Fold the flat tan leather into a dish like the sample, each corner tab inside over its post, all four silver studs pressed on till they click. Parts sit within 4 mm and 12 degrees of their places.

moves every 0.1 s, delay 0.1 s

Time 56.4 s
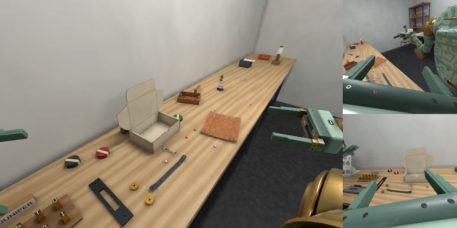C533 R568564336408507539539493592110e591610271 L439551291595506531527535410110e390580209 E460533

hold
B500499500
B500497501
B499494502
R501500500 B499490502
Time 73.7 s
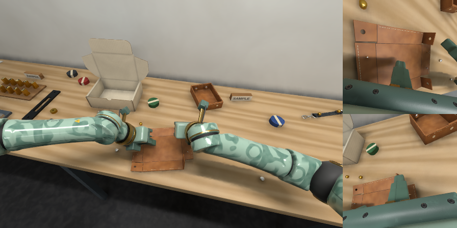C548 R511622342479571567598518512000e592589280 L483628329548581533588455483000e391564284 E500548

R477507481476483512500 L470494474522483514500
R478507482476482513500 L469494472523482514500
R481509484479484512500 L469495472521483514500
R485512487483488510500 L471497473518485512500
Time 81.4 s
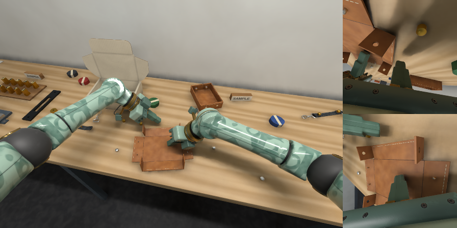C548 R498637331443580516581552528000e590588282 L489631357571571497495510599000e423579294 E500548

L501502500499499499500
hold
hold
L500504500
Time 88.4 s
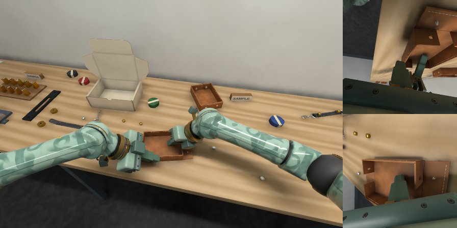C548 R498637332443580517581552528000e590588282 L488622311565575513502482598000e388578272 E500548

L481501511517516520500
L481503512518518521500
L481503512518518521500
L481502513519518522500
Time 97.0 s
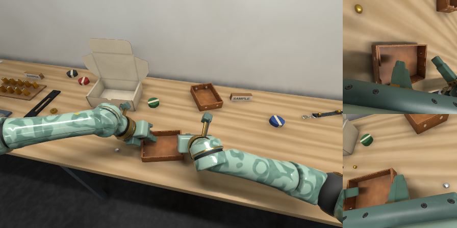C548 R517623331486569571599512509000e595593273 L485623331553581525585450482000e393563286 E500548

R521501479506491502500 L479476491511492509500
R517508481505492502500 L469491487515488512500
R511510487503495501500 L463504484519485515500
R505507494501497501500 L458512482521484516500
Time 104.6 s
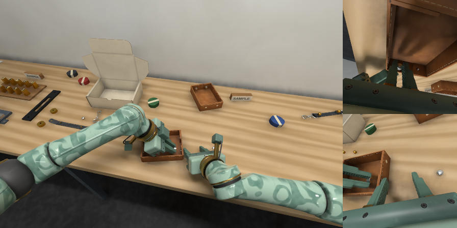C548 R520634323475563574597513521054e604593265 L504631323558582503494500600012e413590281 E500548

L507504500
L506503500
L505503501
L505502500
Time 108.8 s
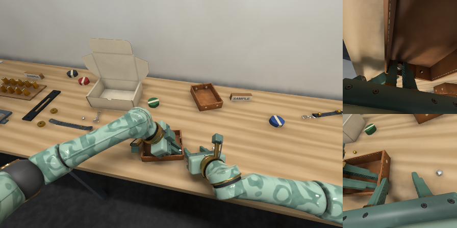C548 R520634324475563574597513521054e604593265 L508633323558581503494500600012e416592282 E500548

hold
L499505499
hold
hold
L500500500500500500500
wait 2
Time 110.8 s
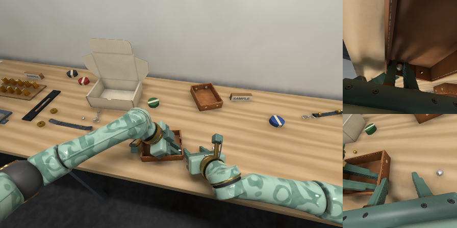C548 R520634323475563574597513521054e604593265 L507634323558581503494500600016e415592281 E500548

R502496500 L487496500
R504489499 L481489502
R503483499499500499500 L477483504
R497479499496502497500 L473479508501502502500
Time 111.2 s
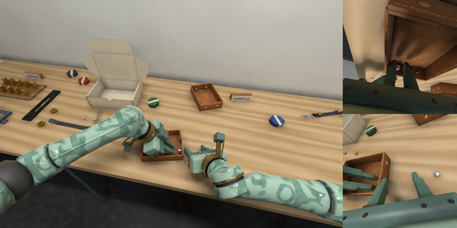C548 R522630323475563573597513521054e606592265 L499630324558582503494500600016e409589280 E500548

R489480497491504495500 L468478511503504505500
R479488494484507492500 L461484513507508511500
R473497493481509489500 L455491514511512516500
R475506496483507490500 L451496515513515520500
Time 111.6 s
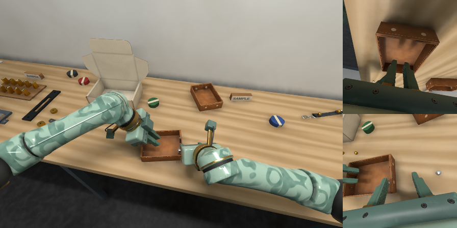C548 R514625321489579561599506511054e590597273 L484623329546588506506490599016e401580283 E500548

R482514499488505493500 L448498515515516523500
R492519502494503497500 L448500515516516523500
R497519504498501499500 L449501515515517523500
R500514504 L449502516515517523500
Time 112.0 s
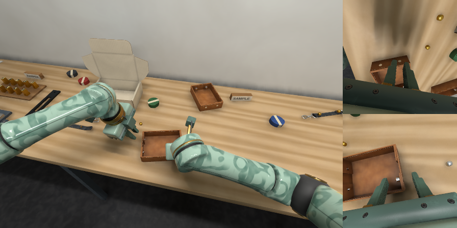C548 R509632322497586552600500506054e580599275 L462623336519596519535475590016e394573282 E500548

R500507502 L449503516516516523500
R500503500 L448503517516516523500
L449503516516516523500
L450504516516517523500
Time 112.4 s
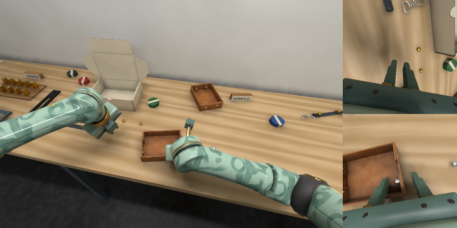C548 R509634323497586552600500506054e580599275 L440624343494592540564473572016e387571276 E500548

L451504517516517523500
L451505517516516523500
L452506516516516522500
L454507515515516521500
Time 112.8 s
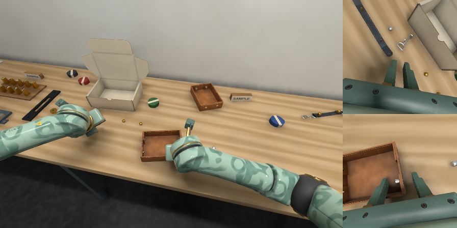C548 R509634323497586552600500506054e580599275 L419626350478575562586485548016e380570268 E500548

L459506514514515520500
L470505510511511515500
L481504506507507509500
L491502503503503504500
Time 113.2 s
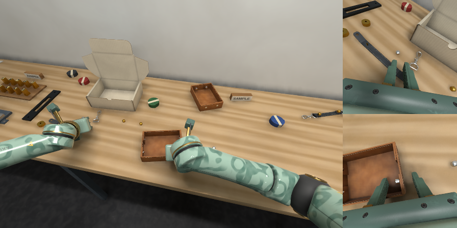C548 R509634323497586552600500506054e580599275 L405629355475559577595499532016e376569262 E500548

L497500500501501501500
hold
hold
R500500500500500500460 L501500501500500500520
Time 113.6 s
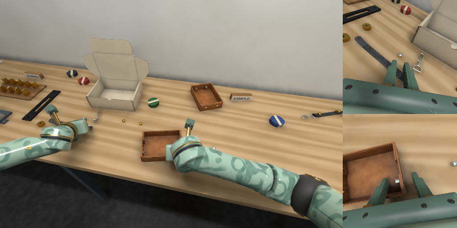C548 R509634323497586552600500506054e580599275 L405629355475558578595500531016e376569262 E500548

R499500501500500500460 L500501503
R499500501500500500460 L498502507
R499500501500500500483 L496504512
L494506518501500500500
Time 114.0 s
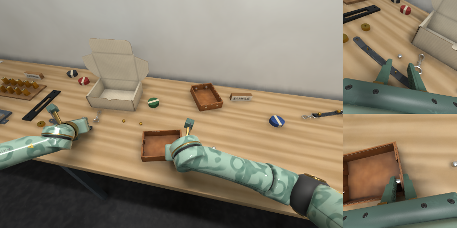C548 R509634323497586552600500506016e580599275 L404630358475558578595500531036e377569263 E500548

L494507520
L494508518
L496509514
R500500500 L497508510
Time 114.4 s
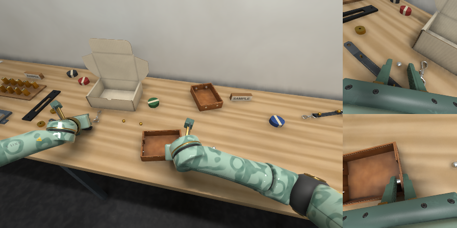C548 R509634323497586552600500506016e580599275 L401634366475557578595500531036e381572267 E500548

L498507507
L498505504
L499504502
L500503501
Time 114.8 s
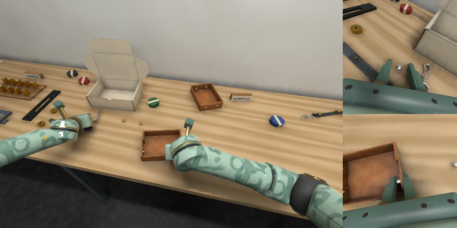C548 R509634324497586552600500506016e579599275 L401636368475557578595499531036e382573269 E500548

hold
hold
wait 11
R500500501500501500538 L500504501499500500464
hold
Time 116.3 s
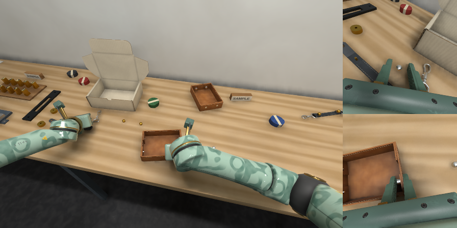C548 R509634324497586552600500505034e579599276 L401636368475557578595499530031e382573269 E500548

hold
R499500500
hold
R500497499 L498502500
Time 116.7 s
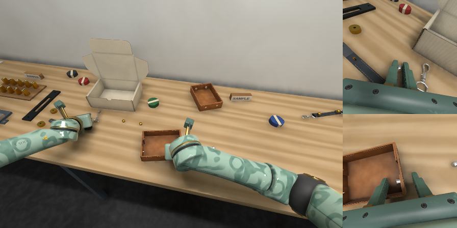C548 R509634324497586552600500505054e579599275 L401636368475557578595499530012e382573269 E500548

R500493498 L498498499500499500500
R500486496 L500492498500499499500
R501479494500499500500 L505483497499498498500
R506478500503498502500 L514479495496495494500
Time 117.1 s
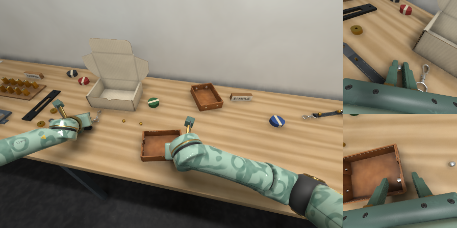C548 R509629322497586552600500506054e579599275 L402632367475558578595498532012e381572268 E500548

R513482509508497504500 L526481491492491488500
R520489521512495507500 L538485486488488483500
R526495531516493509500 L548488483486485480500
R527502532517492509500 L553491481484483477500
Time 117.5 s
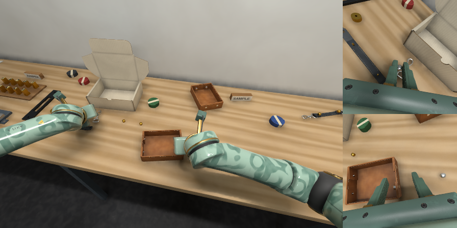C548 R517624330486575564599508513054e593593274 L416626362478574564586484548012e384570273 E500548

R522508526515493508500 L555492480483483476500e518499522
R513514517510495505500 L555494480483483476500
R504519508505498502500 L555495480483483477500
R498519503502500501500 L556496480483482476500
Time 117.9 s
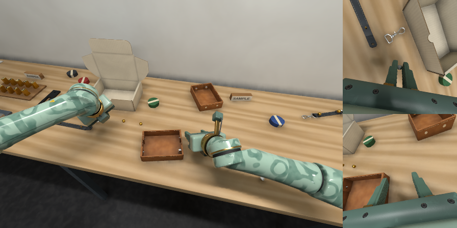C548 R523629338476564573597513521054e603590270 L439623354494591540563472572012e391570281 E500548

R494515500 L557495480483482476500
R493509499 L557495481483483476500
R493505499 L558495481484483476500
R495502499 L557497481484482476500
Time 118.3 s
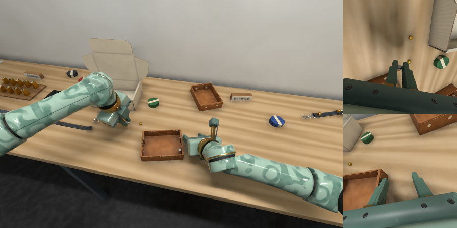C548 R520634338476563574597513521054e600593269 L463621346519596519533475591012e400572287 E500548

L557499481484483476500
R498500499 L556499482484484476500
L554501484485484478500
L547503488488487482500
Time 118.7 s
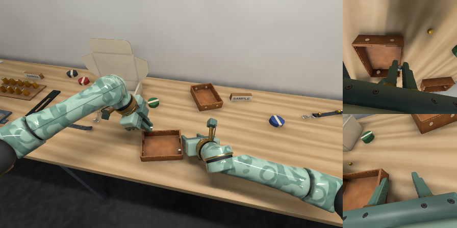C548 R519634338476563574597513521054e599593270 L487621339547588505503492600012e407578288 E500548

L537507492492491488500
L526508496496495493500
L515507499
L507505499
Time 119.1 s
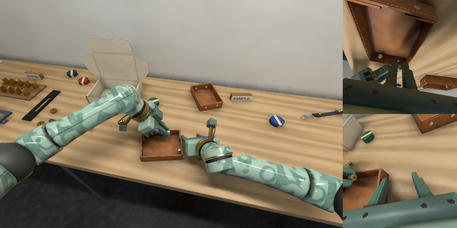C548 R519634338476563574597513521054e599593270 L498624337557582503494500600012e413583287 E500548

hold
hold
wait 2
L500500500
L501503500
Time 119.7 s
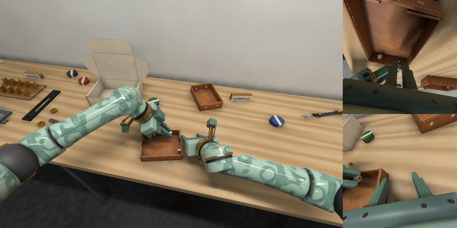C548 R519634338476563574597513521054e599593270 L499625337557582503494500600012e414583287 E500548

L502506500
L505511501
L507513501
L509513501
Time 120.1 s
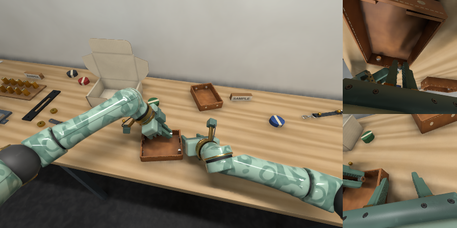C548 R519634338476563574597513521054e599593270 L501628337557582503494500600012e417585287 E500548

L509510500501501500500
L508507500
L507504500
L506503500
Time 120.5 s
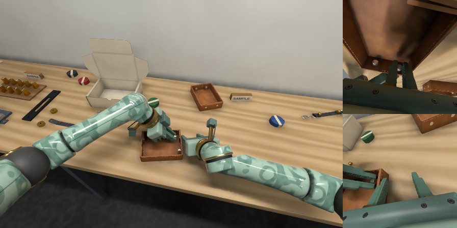C548 R519634338476563574597513521054e599593270 L504632338557582503495500600012e420587287 E500548

L506503500
L505502500
L504502500
L503503499
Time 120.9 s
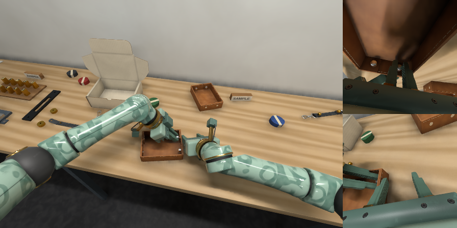C548 R519634338476563574597513521054e600593270 L506633338557582503495499600012e422587288 E500548

L503503499
L502502499
L502502499
L501501499
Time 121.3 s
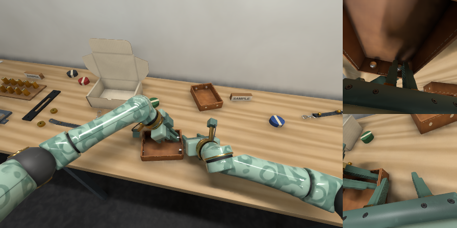C548 R519634338476563574597513520053e600593270 L506634338557582503495499600012e422587287 E500548

hold
hold
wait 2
L500500499
L498500499
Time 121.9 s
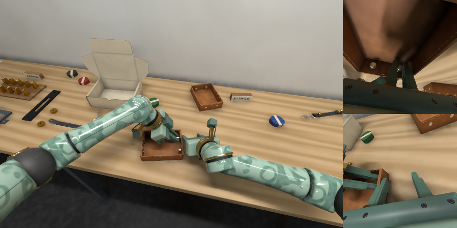C548 R519634338476563574597513520054e600593269 L506635338557582503495499600012e422588287 E500548

L495499499
L493498500
L492496499
L492491499
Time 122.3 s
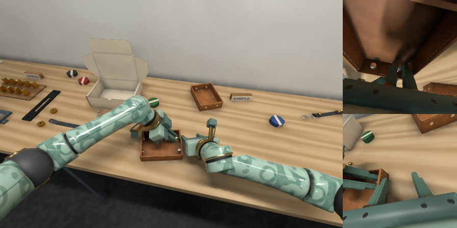C548 R519634338476563574597513521054e599593270 L504634338557582503495499600012e419587287 E500548

L492487499
L492484499
L493484499
L494487500
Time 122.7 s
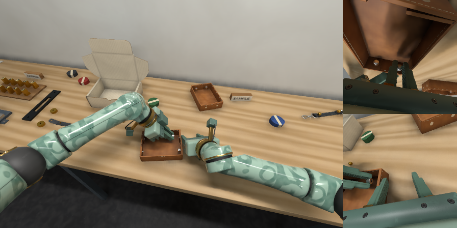C548 R519634338476563574597513521054e599593270 L501629337557582504495499600012e416585287 E500548

L496491500
hold
hold
hold
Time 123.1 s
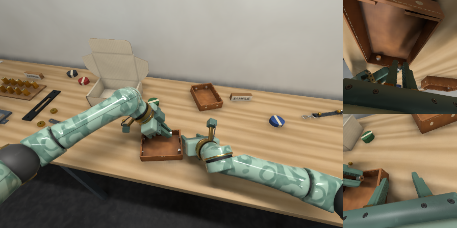C548 R519634338476563574597513521054e599593270 L499626337557582503495499600012e414584287 E500548

L502503499
L504506499
L507510499499499500500
L509511499
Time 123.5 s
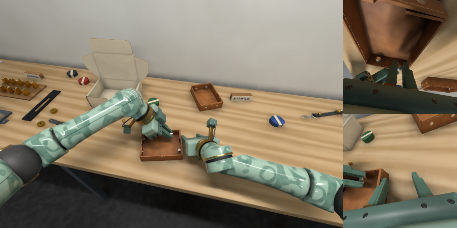C548 R519634338476563574597513521054e599593270 L501628337557582503495500600012e416585287 E500548

L510510499500500501500
L509508500
L508505500
L506504500
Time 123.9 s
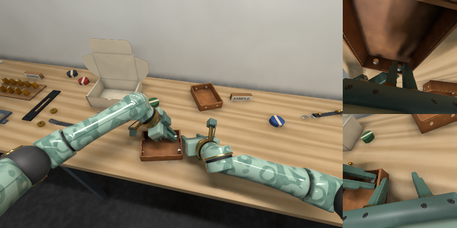C548 R519634338476563574597513521054e599593270 L505632337556583503495500600012e420586288 E500548

L506503500
L505502500
L505502499
L504503499
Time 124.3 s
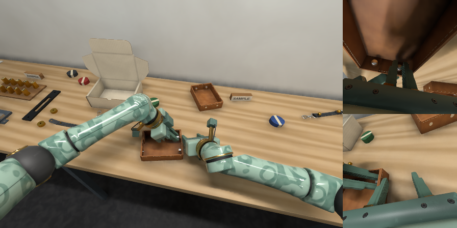C548 R519634338476563574597513520053e600593270 L506633338556583503494500600012e422587288 E500548

L503504499
L501503500
hold
L501504499
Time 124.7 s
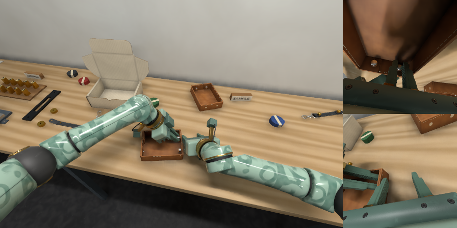C548 R519634338476563574597513520054e600593270 L507634338557582503495500600012e422587288 E500548

hold
L500504499
hold
hold
L500500500500500500500
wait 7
L500500500500500500510
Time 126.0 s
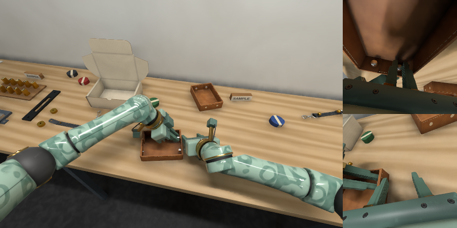C548 R519634338476563574597513521054e599593270 L506634338557582503494500600012e422587288 E500548

L500500500500500500504
hold
L499500499
L497501499500500501500
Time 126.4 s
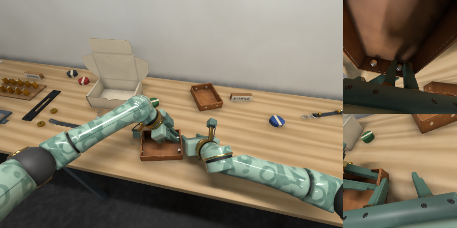C548 R519634338476563574597513521054e599593270 L506634337557582503495500600016e422587287 E500548

L493499499
R501498500 L488495498
R503491500 L483489497
R503484500 L480484494
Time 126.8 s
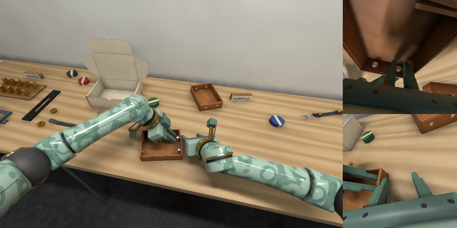C548 R519633338476563574597513521054e600593270 L502632337556583503494500600016e417586287 E500548

R498479499498502498500 L478479491501501500500
R491478497496504496500 L477477488502503502500
R479485495494507493500 L478481489506507506500
R472495494492510490500 L480487490511512510500
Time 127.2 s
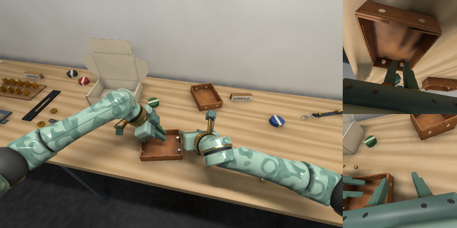C548 R516625337483568571598509515054e593594274 L492623333553585505499495600016e407582285 E500548

R474506496493509491500 L481492492515516513500
R482514499495506494500 L481495493517519514500
R492519503 L482497494518519515500
R497519504499501499500 L482497494519519516500
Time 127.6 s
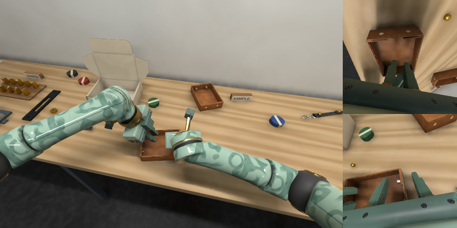C548 R508630337496574567600500505054e578598277 L484621330538591515527474593016e402578285 E500548

R500513504 L482499494519519516500
R500507502 L482500495519519516500
L483500495518519515500
L482500495518519515500
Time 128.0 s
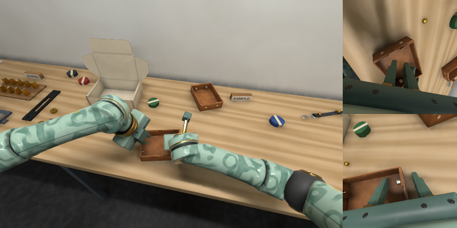C548 R507634338497575567600500505054e578598277 L477621328523592532558461571016e398576283 E500548

L483501495519519515500
L484501494519519516500
L484501494518518515500
L486501496516516513500
